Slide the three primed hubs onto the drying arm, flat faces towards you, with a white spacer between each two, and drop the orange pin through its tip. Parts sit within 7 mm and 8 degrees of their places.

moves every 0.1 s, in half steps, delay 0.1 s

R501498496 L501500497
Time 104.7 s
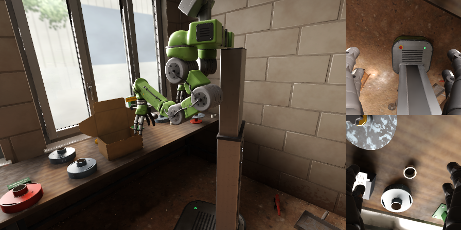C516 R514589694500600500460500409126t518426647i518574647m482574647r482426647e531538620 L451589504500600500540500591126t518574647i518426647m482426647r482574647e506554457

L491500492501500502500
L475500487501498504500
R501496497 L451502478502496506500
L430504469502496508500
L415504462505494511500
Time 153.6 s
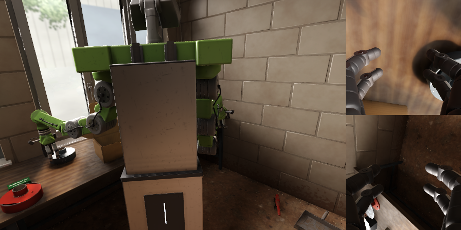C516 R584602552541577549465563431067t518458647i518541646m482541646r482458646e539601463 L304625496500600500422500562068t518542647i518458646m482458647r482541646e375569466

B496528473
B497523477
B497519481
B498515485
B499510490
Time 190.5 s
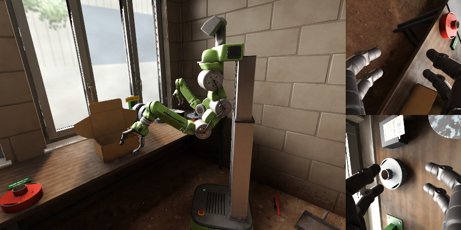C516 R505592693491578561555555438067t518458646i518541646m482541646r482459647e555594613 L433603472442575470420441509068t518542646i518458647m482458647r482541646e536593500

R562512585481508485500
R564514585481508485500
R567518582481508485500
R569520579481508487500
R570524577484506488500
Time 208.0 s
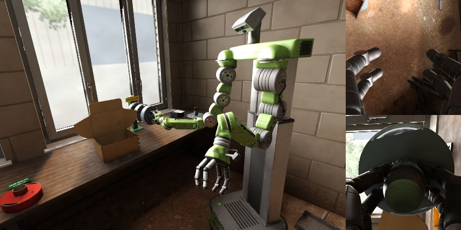C516 R448605620444497583498600502037t520477645i518529646m482530646r482476646e560601565 L528603385465575445426441468068t518542646i518458647m482458647r482541646e604593461

R493492511
hold
hold
hold
R501498504498502501500t499521491i500464485m500463485r500532485
Rt500507498i500487497m500486497r500512497
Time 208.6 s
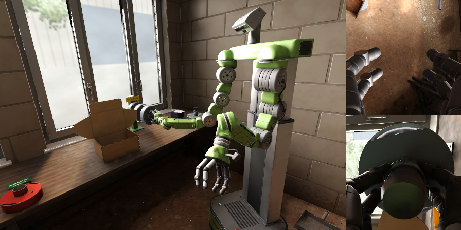C516 R447605621444497583498600501037t520477645i518529646m482530646r482476646e559601565 L528603385465575445426441468068t518542646i518458647m482458647r482541646e604593461

Rt500499500i500500501m500500501r500500501
Ri500500501m500500501r500499500
Rt500498500i500499500m500499500r500498500
Rt500497500i500499499m500500499r500497500
Rt500493500i500502499m500503500r500492500
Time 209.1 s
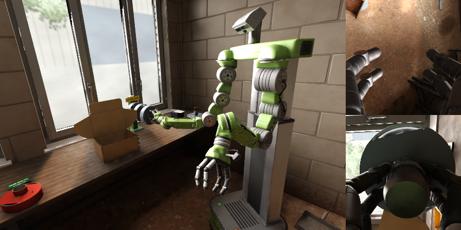C516 R447605621444498583498600501043t520475645i518534647m482534646r482475646e558600565 L528603385464575445426441468068t518542646i518458647m482458647r482541646e604593461

Rt499489501i500506499m500507501r500488500
R503504503i500506499m500508501
Rt499494501i500505500m500508502
R505510503t499496501m500507502r500496501
R518510490t499496501i500502501m500509502r500496501
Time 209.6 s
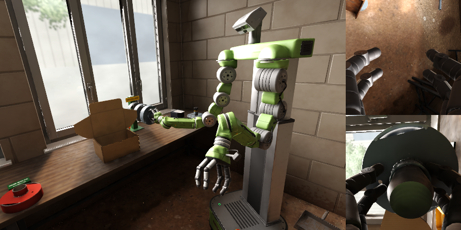C516 R446604621444498583497600501061t519464646i518541646m482540645r482464646e558600565 L528603385464575445426441468068t518542646i518458647m482458647r482541646e604593461

R532512475i500499500m500509501
R551510455t500498500m500501500r500498500
R564504442m500495499
R570502436m500493499
R570500443498502501500t500503500i500497501m500499500r500503500
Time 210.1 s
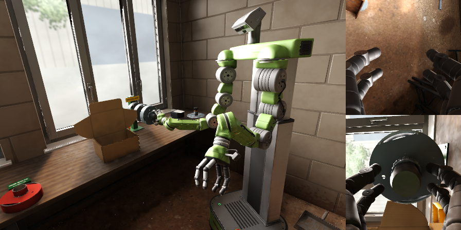C516 R454605614445498583497600500066t518459647i518542646m482547647r482460647e568603563 L528603385465575445426441468068t518542646i518458647m482458647r482541646e604593461

R554500479487508506500t500509500i500492501m500496500r500509500
R535498518474514512500t500506500i500490500m500491500r500506500
R523496539469518514500t500505500i500495500m500488500r500505500
R516494545471520513500m500498500
R515492548473522515500t500511498i500487497m500490498r500515497
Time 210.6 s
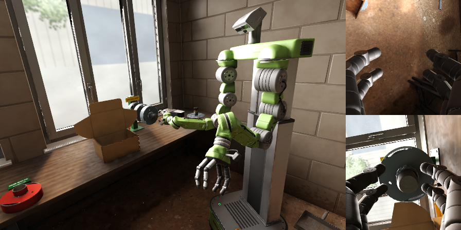C516 R468604610451507587489598486051t518466647i518533647m482536647r482466647e575604562 L528603385464575445426441468068t518542646i518458647m482458647r482541646e604593461

R515492548474522517500t500502500i500497500m500498500r500503500
R515490548474524518500t500506499i500492499m500490499r500508499
R517492549476526518500t500497501i500504501m500500501r500495501
R515492548480526517500
R515492548483528518500
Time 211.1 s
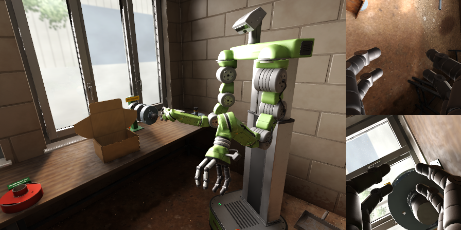C516 R472602623468522592469589468037t518473646i518526646m482528646r482474646e568602564 L528603385464575445426441468068t518542646i518458647m482458647r482541646e604593461

R515492548481528520500r500498500
R516492545481528520500
R519494540483528520500
R520494538483526520500
R520494536482526522500
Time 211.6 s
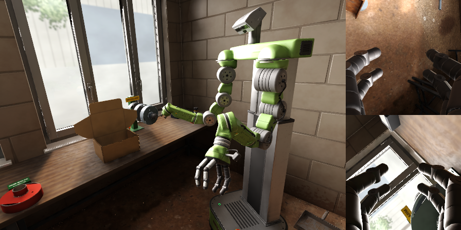C516 R476601635487534593445576465044t518470647i518530646m482530647r482470647e559599567 L528603385464575445426441468068t518542646i518458647m482458647r482541646e604593461

R519496534482526522500
R520496531482526522500
R522498529481524520500
R523498526481524520500
R522500524483524520500
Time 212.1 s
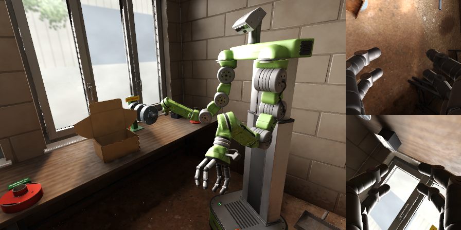C516 R481601643499546589425559469044t518470647i518530646m482530647r482470647e553596572 L528603385464575445426441468068t518542646i518458647m482458647r482541646e604593461

R515500514490516514500
R506498505
hold
hold
hold
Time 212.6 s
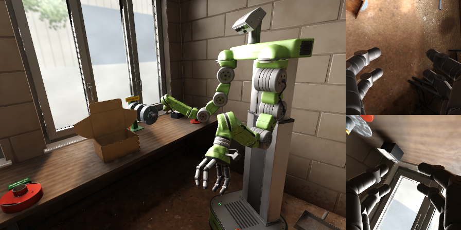C516 R485602647505555583415546474044t518470647i518530646m482530647r482470647e551594574 L528603385464575445426441468068t518542646i518458647m482458647r482541646e604593461

hold
R500500500
R500502500
hold
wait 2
R509498510492512509500
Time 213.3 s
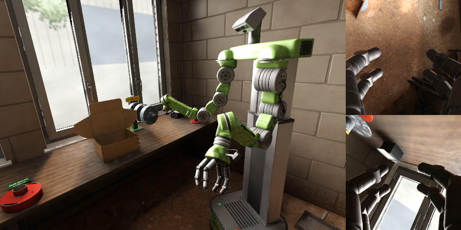C516 R484602647505555583415546474044t518470647i518530646m482530647r482470647e551594574 L528603385464575445426441468068t518542646i518458647m482458647r482541646e604593461

R519500521486522517500
R523500526483528520500
R523500526485530519500
R523498526484530517500
R522500524486530517500
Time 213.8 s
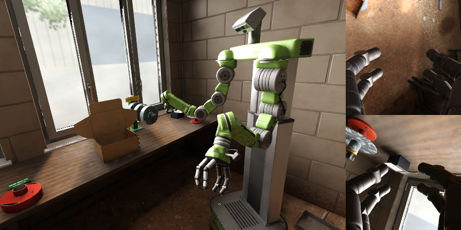C516 R489603652513566574405531489044t518470647i518530646m482530647r482470647e548592579 L528603385464575445426441468068t518542646i518458647m482458647r482541646e604593461

R522500524486532517500
R522500523486534517500
R522498523488532516500
R523500520488532516500
R522500518488532516500
